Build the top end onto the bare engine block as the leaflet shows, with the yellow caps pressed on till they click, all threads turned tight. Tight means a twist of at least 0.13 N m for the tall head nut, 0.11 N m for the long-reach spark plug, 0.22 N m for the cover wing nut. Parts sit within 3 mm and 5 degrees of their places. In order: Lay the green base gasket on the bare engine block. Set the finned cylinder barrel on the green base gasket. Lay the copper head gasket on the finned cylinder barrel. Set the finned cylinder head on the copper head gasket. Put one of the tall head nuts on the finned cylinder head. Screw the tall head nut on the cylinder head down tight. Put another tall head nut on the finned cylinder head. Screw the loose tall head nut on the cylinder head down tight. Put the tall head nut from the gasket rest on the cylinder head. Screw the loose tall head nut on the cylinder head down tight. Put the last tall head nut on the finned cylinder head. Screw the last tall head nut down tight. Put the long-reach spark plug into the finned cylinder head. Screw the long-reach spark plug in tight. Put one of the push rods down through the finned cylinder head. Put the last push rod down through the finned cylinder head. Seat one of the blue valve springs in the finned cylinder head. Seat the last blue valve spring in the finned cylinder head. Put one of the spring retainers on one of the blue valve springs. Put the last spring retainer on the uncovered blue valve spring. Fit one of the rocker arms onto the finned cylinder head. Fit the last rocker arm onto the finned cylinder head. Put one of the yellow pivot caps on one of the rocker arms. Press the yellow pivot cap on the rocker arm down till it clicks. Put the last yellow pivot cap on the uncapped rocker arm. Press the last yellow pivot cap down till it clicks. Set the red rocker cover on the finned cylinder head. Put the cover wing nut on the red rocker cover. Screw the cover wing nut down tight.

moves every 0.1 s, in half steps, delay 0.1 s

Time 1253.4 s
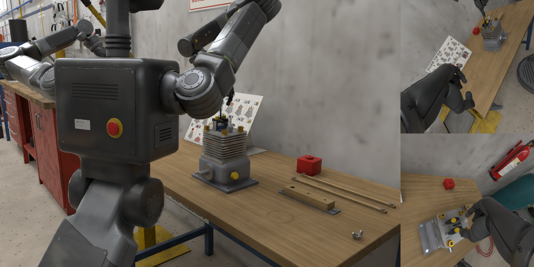C514 R519541549500600499598500481024t515520625i515574626m507543574r490540566l479539559e540468498 L409528603500600500400500493012t517472606i517433608m506457574r490460566l479461559e336508553

R585424510500480500500t500482500i500517500e536492442
R591434514500478500500t500484500i500515500e541502447
R598450514502478499500e543510452
R605462515502478499500e543516457
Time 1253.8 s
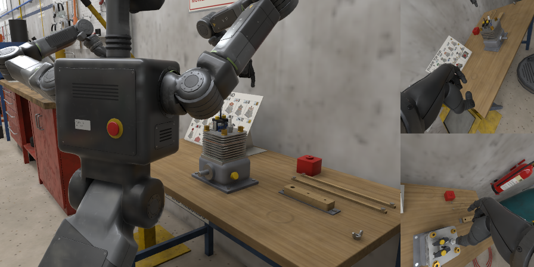C514 R536526552499600499600501496056t515499625i515596626m507543574r490540566l479539559e548467486 L409528603500600500400500493012t517472606i517433608m506457574r490460566l479461559e336509553

R610476516499478498500
R610488516499478498500
R611498517502478499500
R611504517502478499500
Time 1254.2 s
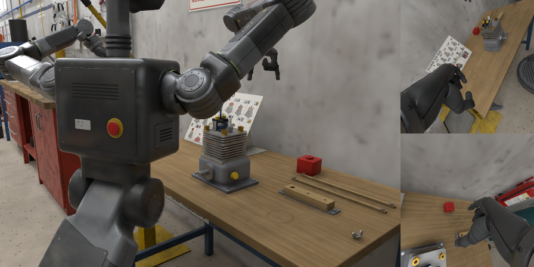C514 R559522555500600499599501511060t515496625i515598626m507543574r490540566l479539559e557471478 L409528603500600500400500493012t517472606i517433608m506457574r490460566l479461559e336508553

R608520516502476499500
R601536515502476499500
R588560513500476500500e542560486
R574578511500476500500
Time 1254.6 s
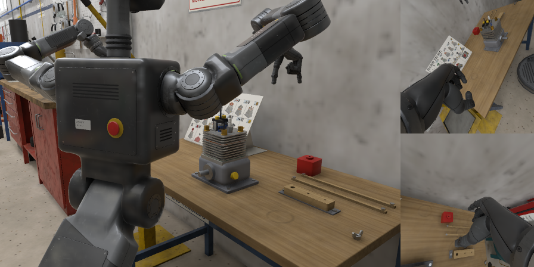C514 R580527559500600499596501527060t515496625i515598626m507543574r490540566l479539559e565479473 L409528603500600500400500493012t517472606i517433608m506457574r490460566l479461559e336508553

R557596508502476499500
R545600505502478499500
R537604502502480499500e530562488
R535604503502480499500e527564491
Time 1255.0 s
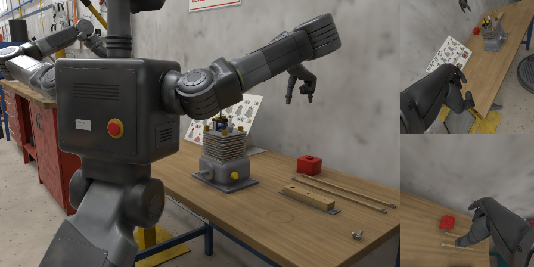C514 R592547561500600499591501543060t515496625i515598626m507543574r490540566l479539559e572491471 L409528603500600500400500493012t517472606i517433608m506457574r490460566l479461559e336509553

R536606505502478499500
R536604505502478499500
R538604504500480500500
R536602505500482500500
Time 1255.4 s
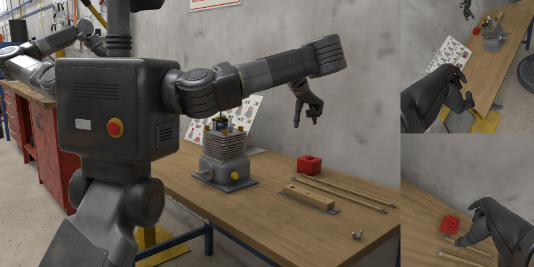C514 R600571562500600499582500557060t515496625i515598626m507543574r490540566l479539559e577506470 L409528603499600500400499493012t517472606i517433608m506457574r490460566l479461559e336508553

R530596503502482499500
R523586502503486501500e506550504
R516566501503492501500e504544505
R506548499e502528508
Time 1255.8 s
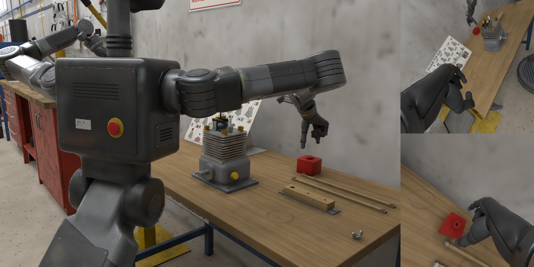C514 R605588563500600499576501565060t515496625i515598626m507543574r490540566l479539559e578513472 L409528603499600500400499493012t517472606i517433608m506457574r490460566l479461559e336508553

R500524500
hold
R499498498
hold
hold
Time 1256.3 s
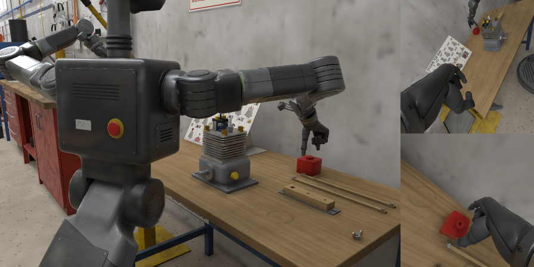C514 R605593563500600500576500565060t515496625i515598626m507543574r490540566l479539559e578517473 L409528603500600500400500493012t517472606i517433608m506457574r490460566l479461559e336509553

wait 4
R499496498
hold
hold
hold
R495520498500498500500
R493542499500496500500
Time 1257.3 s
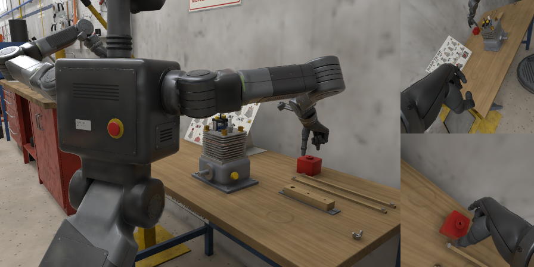C514 R605593563500600500576500565060t515496625i515598626m507543574r490540566l479539559e578517473 L409528603499600500400499493012t517472606i517433608m506457574r490460566l479461559e336509553

R495552498
R500540500
R500522500
hold
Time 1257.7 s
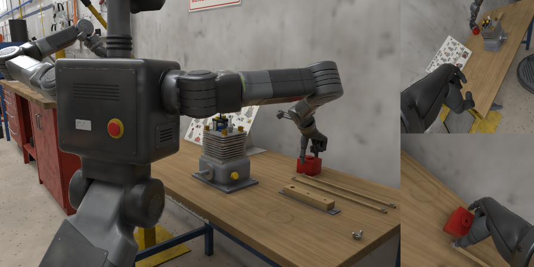C514 R605602563500600500575500566060t515496625i515598626m507543574r490540566l479539559e578521475 L409528603499600500400499493012t517472606i517433608m506457574r490460566l479461559e336509553

hold
Rt500501500i500498500
R499498498t500504500i500496500
R499498498i500496500
Ri500496500
Rt500503500i500496500
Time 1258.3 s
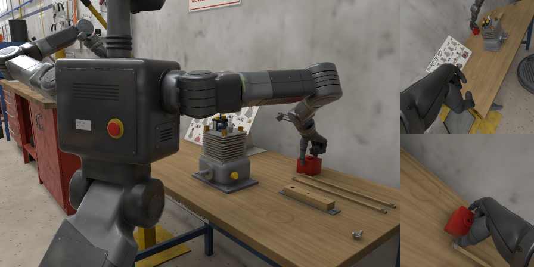C514 R604603563500600500575500566053t515500625i515593626m507543574r490540566l479539559e578521475 L409528603499600500400499493012t517472606i517433608m506457574r490460566l479461559e336509553

Rt500503500i500496500
Ri500496500
Rt500503500i500496500
Ri500501500
Rt500503500
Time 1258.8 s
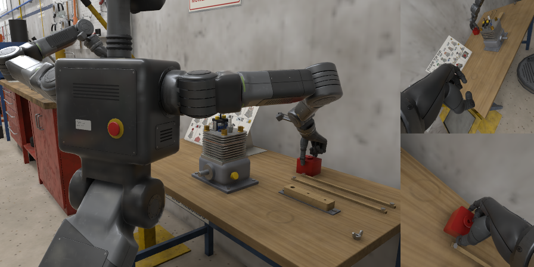C514 R604603563500600500575500566047t515504625i515589626m507543574r490540566l479539559e578521475 L409528603499600500400499493012t517472606i517433608m506457574r490460566l479461559e336509553

hold
Rt500503500
Ri500501500
Rt500503500
Rt500504500i500495500m500500499
Rt500510500i500487500m500500497r500500497l500500498
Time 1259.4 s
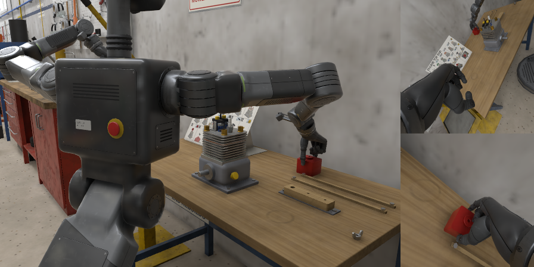C514 R604603563500600500575500566046t515506625i515591626m507543574r490540566l479539559e578521475 L409528603499600500400499493012t517472606i517433608m506457574r490460566l479461559e336509553

Rt500516499i501482500
Rm500500497l501500497
Rt501518498i501483499m500500497r500500497
Rm500500497l501501498
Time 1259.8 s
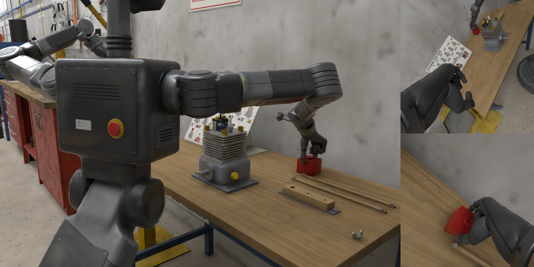C514 R604603563500600500575500566043t515508625i515588626m507543571r491540563l479539557e578521475 L409528603499600500400499493012t517472606i517433608m506457574r490460566l479461559e336509553

Rm500500497r499500497l500500498
Rm500500497r499500497l500500498
hold
Rm500500497r500501497l500501498
R499494498
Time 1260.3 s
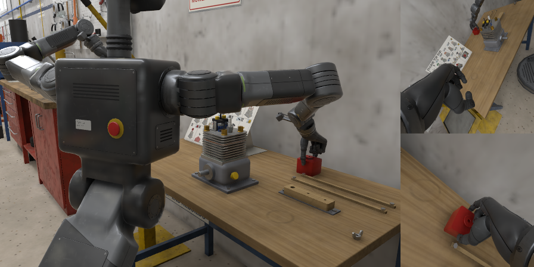C514 R604603563500600500575500566043t515508624i515587626m507543566r490540559l479540554e578521475 L409528603499600500400499493012t517472606i517433608m506457574r490460566l479461559e336509553

R499488498
R499480498m500501498r500501499l500501498
R499474498
R499474498
